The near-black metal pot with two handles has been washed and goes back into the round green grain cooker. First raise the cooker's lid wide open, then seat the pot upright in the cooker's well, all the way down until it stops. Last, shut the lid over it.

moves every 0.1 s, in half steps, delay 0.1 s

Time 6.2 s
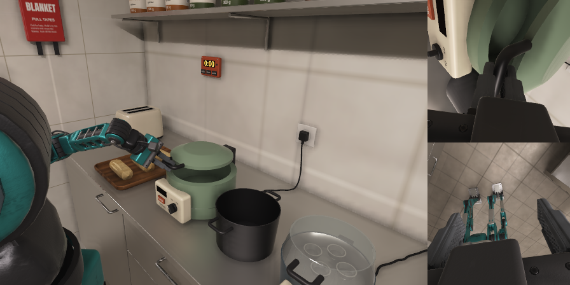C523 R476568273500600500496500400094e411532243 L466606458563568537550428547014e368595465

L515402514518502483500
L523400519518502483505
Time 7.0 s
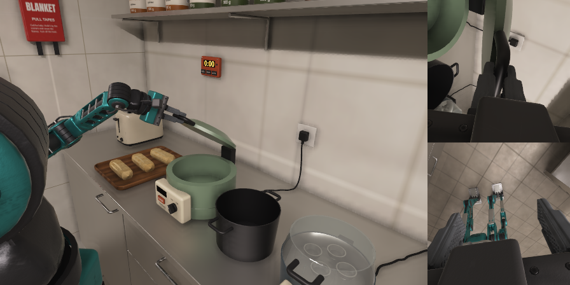C523 R476568273500600500496500400094e411532243 L478565468577541549531409528014e377583465

L552424549517498481500
L555432551517498481500e524466493
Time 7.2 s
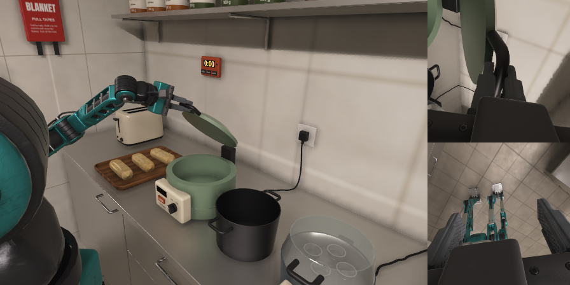C523 R476568273500600500496500400094e411532243 L483557473579533551525406522014e380580465

L556438553517498481500e525462492
L558442556515498482500e529464490
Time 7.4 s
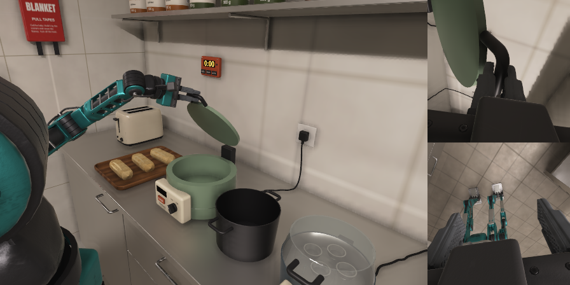C523 R476568273501600500496500400094e411531243 L490550479581524553519403516014e383576464

L561448557515498482500e534464487
L563456560516498479500
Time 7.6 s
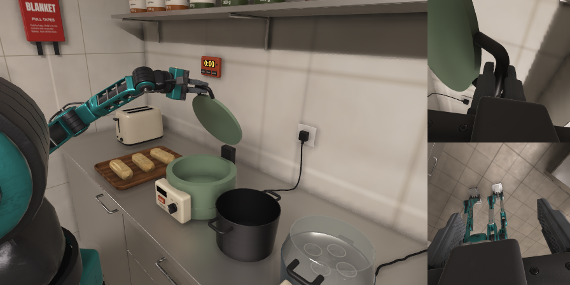C523 R476568273500600500496500400094e411531243 L497543486582517554513401510014e386572463

L564462562514498480500
L567470563514498480500
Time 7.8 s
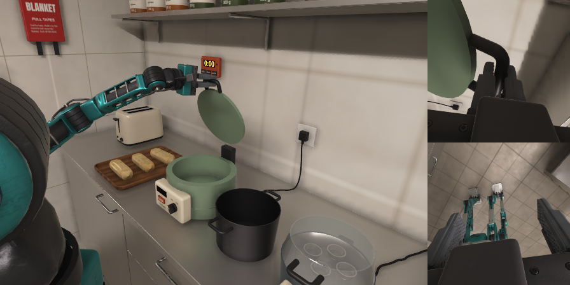C523 R476568273500600500496500400094e411532243 L504539492583507555506400504014e390568461

L567476563514498480500
L562484559513498483500
